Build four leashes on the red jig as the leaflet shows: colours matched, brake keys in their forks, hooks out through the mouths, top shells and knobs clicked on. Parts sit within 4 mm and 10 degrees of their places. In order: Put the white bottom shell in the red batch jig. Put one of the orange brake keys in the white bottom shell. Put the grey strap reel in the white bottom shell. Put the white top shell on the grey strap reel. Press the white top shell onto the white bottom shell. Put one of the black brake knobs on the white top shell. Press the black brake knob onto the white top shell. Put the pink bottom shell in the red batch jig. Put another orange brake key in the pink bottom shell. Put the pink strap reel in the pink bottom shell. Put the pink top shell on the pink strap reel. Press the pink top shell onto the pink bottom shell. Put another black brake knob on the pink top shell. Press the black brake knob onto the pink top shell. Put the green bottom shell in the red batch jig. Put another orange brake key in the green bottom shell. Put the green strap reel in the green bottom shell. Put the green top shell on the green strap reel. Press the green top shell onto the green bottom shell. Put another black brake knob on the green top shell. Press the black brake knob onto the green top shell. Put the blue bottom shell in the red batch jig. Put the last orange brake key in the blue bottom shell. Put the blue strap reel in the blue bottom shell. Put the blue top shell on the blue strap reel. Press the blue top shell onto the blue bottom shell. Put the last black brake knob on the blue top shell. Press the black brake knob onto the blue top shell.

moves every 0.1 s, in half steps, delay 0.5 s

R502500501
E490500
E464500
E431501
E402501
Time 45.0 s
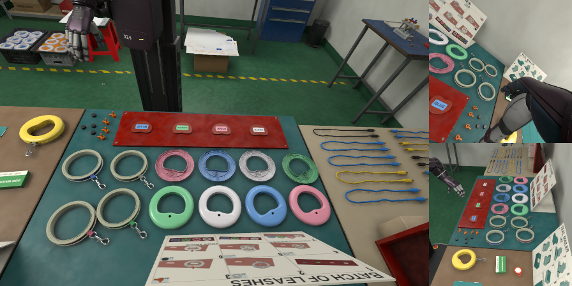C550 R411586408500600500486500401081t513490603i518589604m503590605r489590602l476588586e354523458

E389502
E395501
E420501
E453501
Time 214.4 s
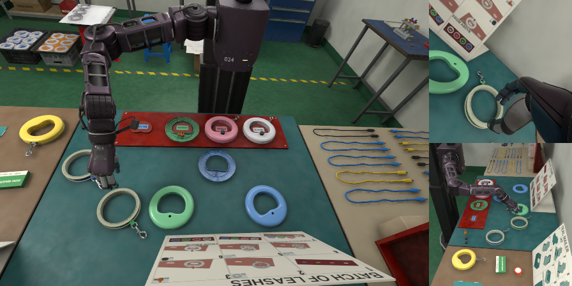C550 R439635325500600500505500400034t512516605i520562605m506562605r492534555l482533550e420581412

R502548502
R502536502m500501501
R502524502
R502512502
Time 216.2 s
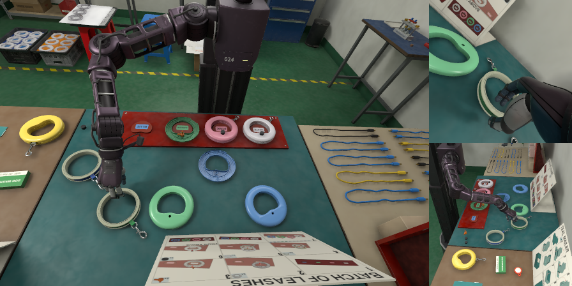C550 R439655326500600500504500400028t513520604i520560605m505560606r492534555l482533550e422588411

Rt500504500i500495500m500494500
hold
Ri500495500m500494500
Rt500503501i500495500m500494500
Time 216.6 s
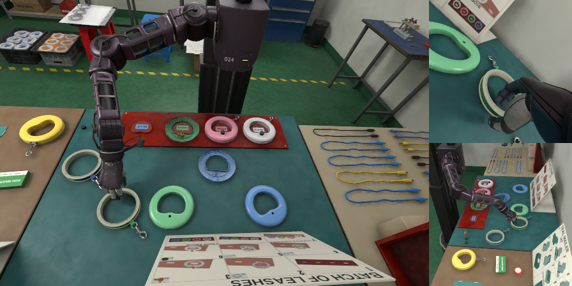C550 R439656326500600500504500400028t513520604i520560605m505560606r492534555l482533550e422589411

Rt500503500i500495500m500494500
Rt500504500i500495500m500494500
Rt500505500i500494500m500494500
Ri500494500m500494500
Rt499500500i500494500m500499499
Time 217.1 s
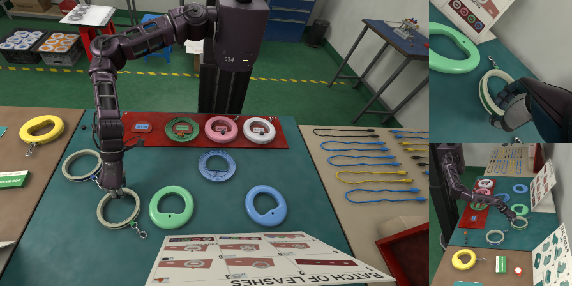C550 R439656326500600500504500400018t513523604i520555605m505554606r492534555l482533550e422589411

Rt500504499i500498499m500497498
Rt500510497i499497498m499496497r500500499l500500499
Rt501515496i499496498m499494498r500500497l500500498
R502490502t501513496
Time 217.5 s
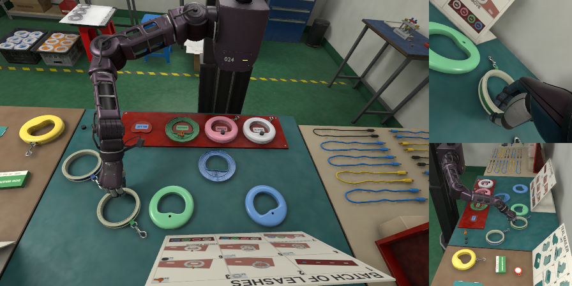C550 R439656326500600499504499400009t513526605i520548606m506548606r492534555l482533550e422589411

R502472502i499495498l501500498
R502450500m500493497r500500498l501500498
R502428502r500500498
R507410507500496500500
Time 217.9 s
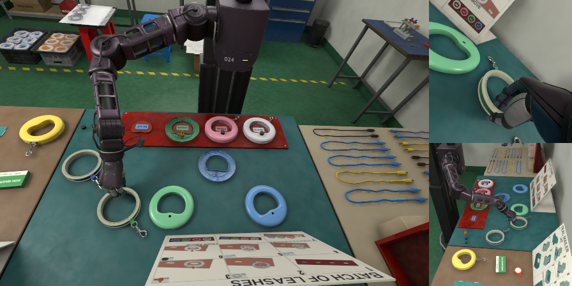C550 R439656326500600500504500400008t513527605i520547605m505547605r492534555l482533550e422589411

R515400515500490500500i498493498r500500498l500500498
R528418528500480500500
R542454543498468500500
R547482552496462500500t501510497r500501498l500501498
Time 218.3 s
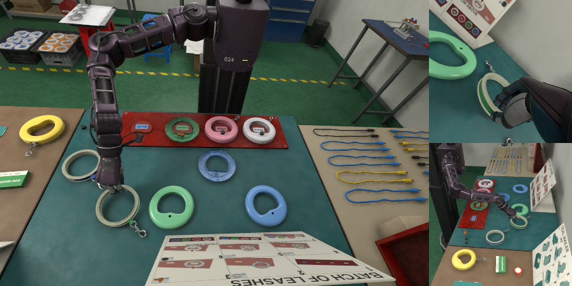C550 R439647326500600500504500400007t513528604i520548606m506547606r492534552l483533547e421585412

R547494556498460498500
R547500558498460498500
R545502558498460498500
R541500559498462496500r499501499l500501499
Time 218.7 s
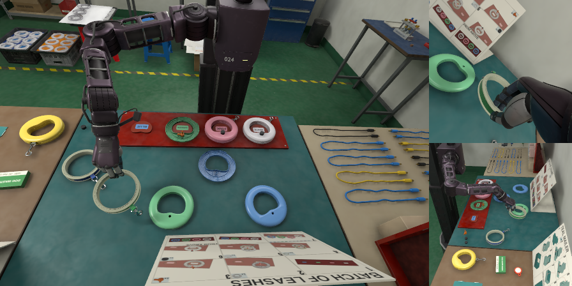C550 R443631330500600499514499401007t513528604i520548606m506547606r492533550l482533545e418580416

R539500559498462496500
R535500561498460498500
R533500561498460498500
R531502562500460496500
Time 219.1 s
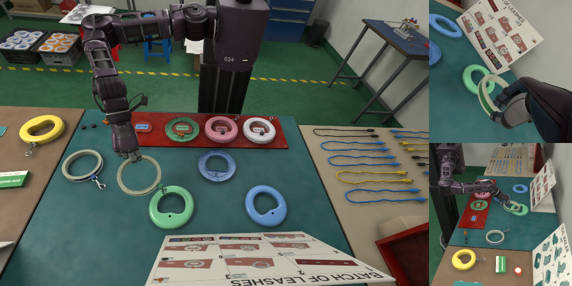C550 R452630342501600497542497409007t513528604i520548606m506547606r492534548l482534544e415578424

R527502562500460496500
R524500564500460496500
R522500566500460498500
R520500567500462498500
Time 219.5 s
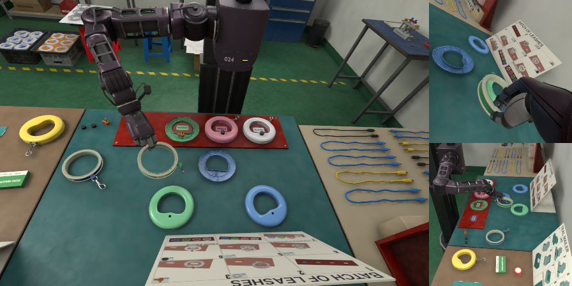C550 R460630355503600495566494425007t513528604i520548606m506547606r491535547l482535543e413576431

R518502567500462496500
R516502569500460496500
R512500569500460496500e498496528
R510502571502460496500
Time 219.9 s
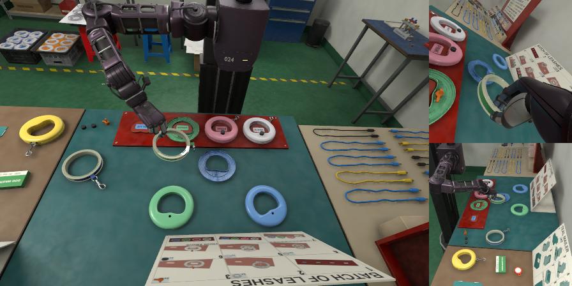C550 R465630368506600495585492448007t513528604i520548606m506547606r491535547l482535543e412574437

R506504572502462496500
R503524564502466498500
R504558550502472498500
R498574526502482498500
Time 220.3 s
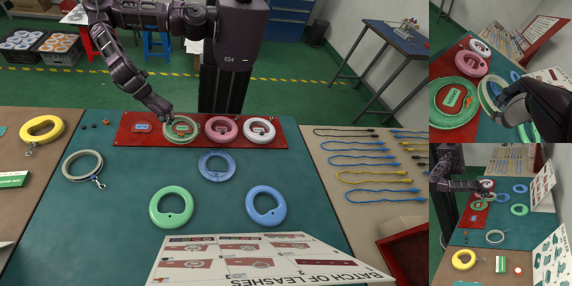C550 R468630383509600496596490474007t513528604i520548606m506547606r491535547l482535543e411571443

R488568497500492500500
R485550483
R489536485
R495522492
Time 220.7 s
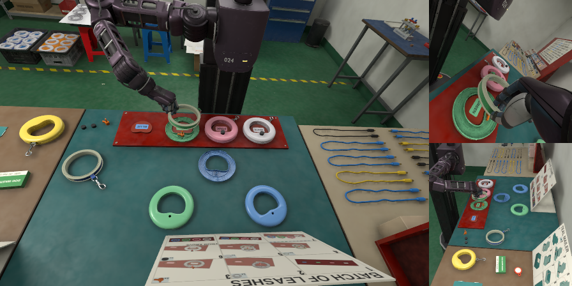C550 R469634397512599499599488500007t513528604i520548606m506547606r491535547l482535543e411570448

R500510498
hold
hold
hold
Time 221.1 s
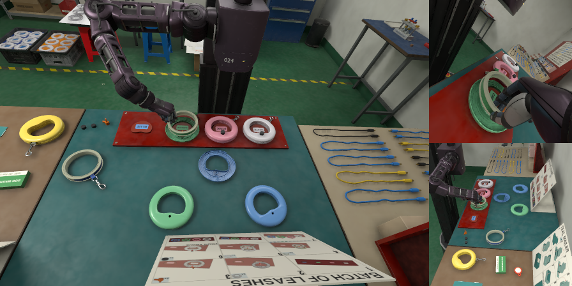C550 R466647397513599500599487505007t513528605i520547606m506547606r491535547l482535543e411573443

R502502496502492496500
R504508496501484492500
R504510496499488494500
R502508500500496498500
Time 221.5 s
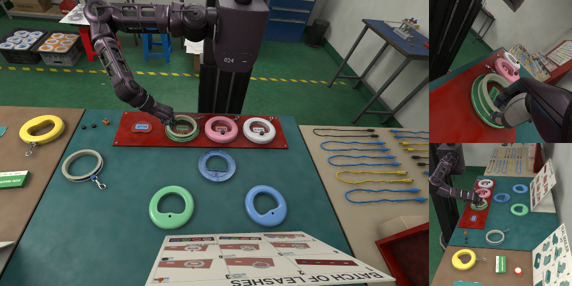C550 R466649396512599500599488505007t513528605i520547606m506547606r491535547l482535543e411574441

R502508502
R502508500
hold
R502502500
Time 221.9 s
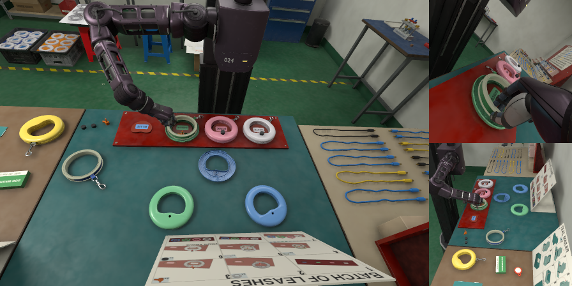C550 R466651396516599502598484512007t513528605i520547606m506547606r491535547l482535543e412576439

hold
hold
R502500500
hold
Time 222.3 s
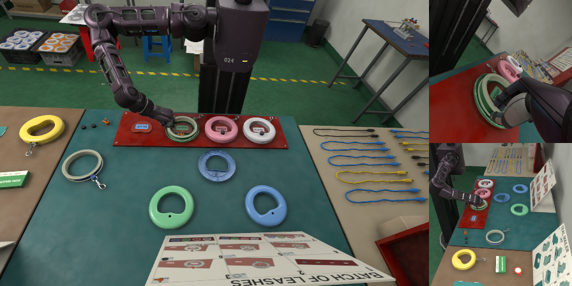C550 R466652396516599502598484513007t513528605i520547606m506547606r491535547l482535543e412577438

hold
hold
Rt500505499i500496499m500497499
Rt501500500i500499500m500499500
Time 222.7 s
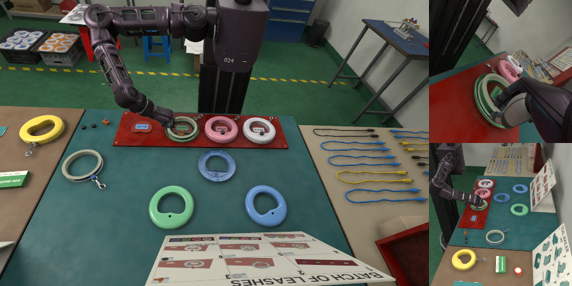C550 R466653396516599502598484513007t513528605i520547606m506547606r491535547l482535543e412577438

Rt500498500i500502500m500502500
Rt500496500i500504500m500504500
Rt500490500i501514500m500513499r500500501l500500501
Rt499480499i499519499m500520499l501498502
Rt499478499i499515499m499516499r500499505l500499503
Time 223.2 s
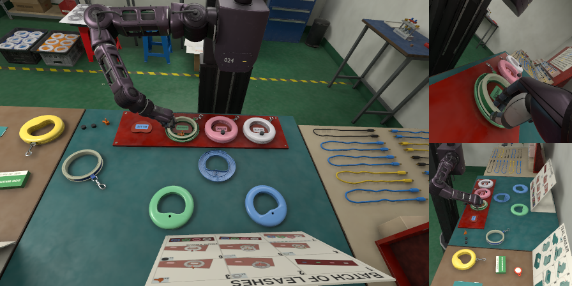C550 R466653396516599502598484513007t513528605i520548606m506547606r491535547l482535543e412577438

Rt499478498m499509499r500499504l501498504
Rt500498500i500502500l500499505
Rt500506501r500500502
Rr500500502
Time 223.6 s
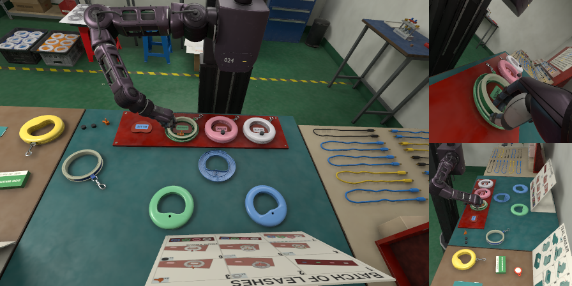C550 R466653396516599502598484513019t513524604i521556606m506555606r491535548l482535543e412577438

Rm500499500
Ri500499500r500500502
Rt500501500
hold
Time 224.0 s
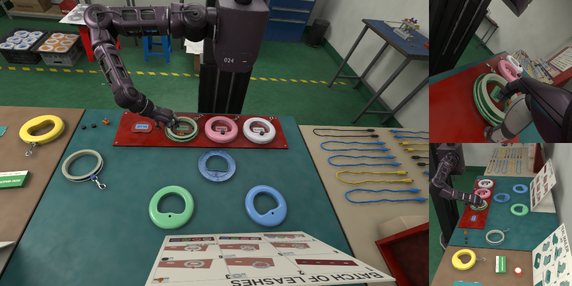C550 R466653396516599502598484513050t512505604i519567605m505567605r491534552l482533548e412577438

R502498500r500500501
R502490500
R502476500
R503466488500502500500
R503460468500506502500
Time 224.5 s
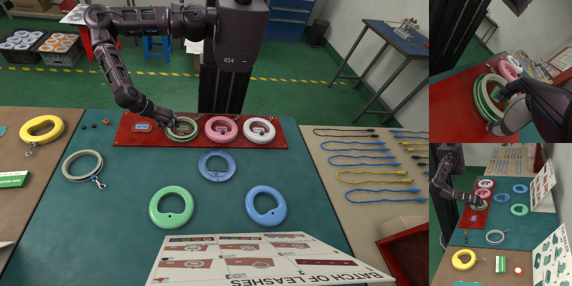C550 R466653396516599502598484513043t512511605i520567606m505566605r491534555l482533550e412577438

R503464440500512504500
R501478416501516506500e506512453
R501490400501518506500e511514439
R501496396501520506500e516516432
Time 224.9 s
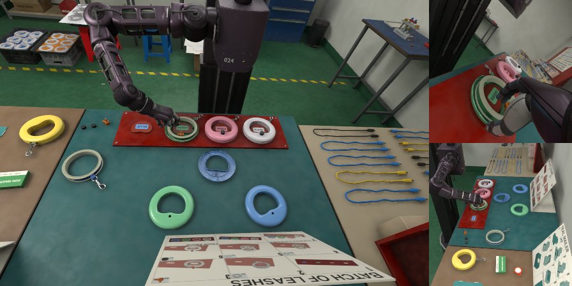C550 R466648395516599502598484512042t512511605i520566606m505566605r491534555l482533550e412576439

R501498398499520508500
R501498398499520508500
R503500397501520508500
R503500397501522506500
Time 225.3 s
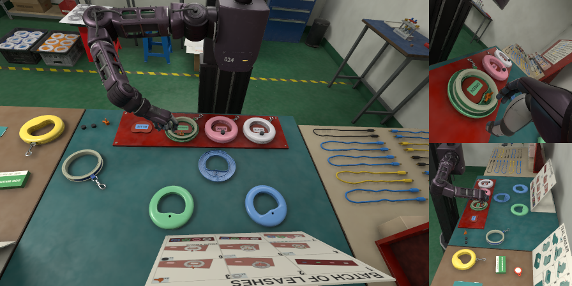C550 R466643378513599501599487502042t512511605i520566606m505566605r491534555l482533550e413578430

R501500396499522506500
R501502396499520508500e546506426
R502506402501520508500
R502514405501518508500
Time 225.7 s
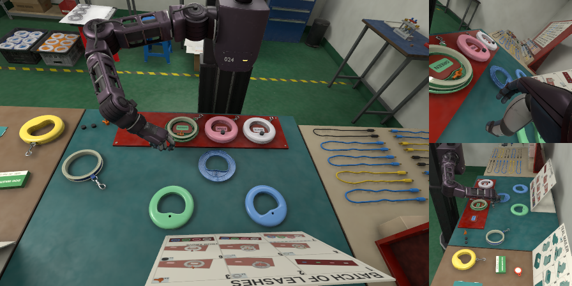C550 R466643359509600500599492489042t512511605i520566606m505566605r491534555l482533550e417581419

R501524424501516506500
R501532442498512504500
R499534466498508504500
R501530486
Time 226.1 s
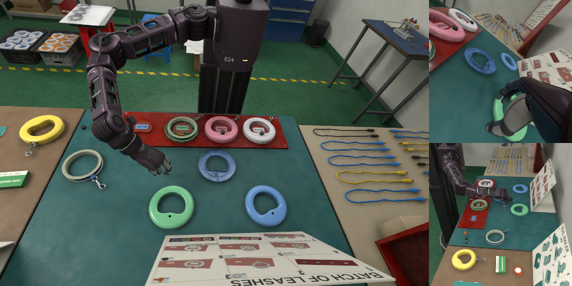C550 R466643336504600500596496474042t512511605i520566606m505566605r491534555l482533550e425584404

R502520498
hold
R500502502
hold
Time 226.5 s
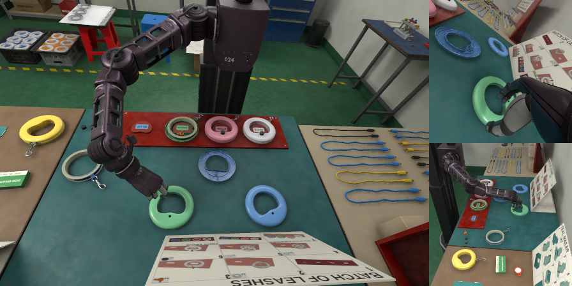C550 R466648321501600501593499464042t512511605i520566606m505566605r491534555l482533550e437587391

R502500502
hold
hold
hold
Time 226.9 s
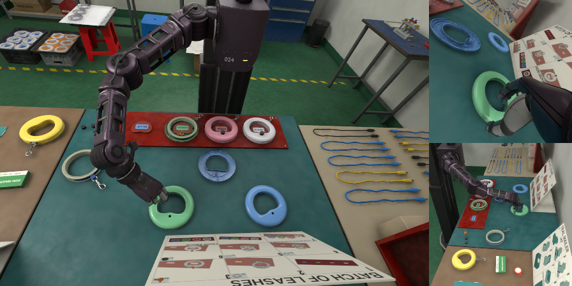C550 R466652320500600501593500463042t512511605i520566606m505566605r491534555l482533550e440590389

hold
R502504504
R503510506
R502518504
R502524502
R502522502
R502514502
R500504502
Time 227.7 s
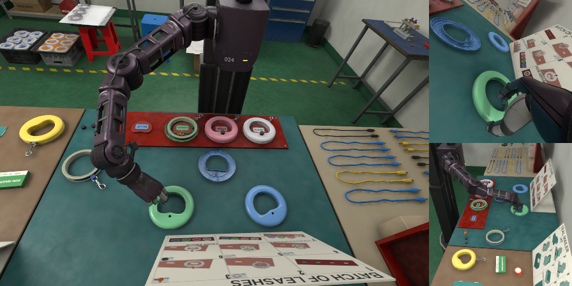C550 R466653320500600501593500463042t512511605i520566606m505566605r491534555l482533550e440590389

hold
hold
hold
Rt500505500i500495500m500495500
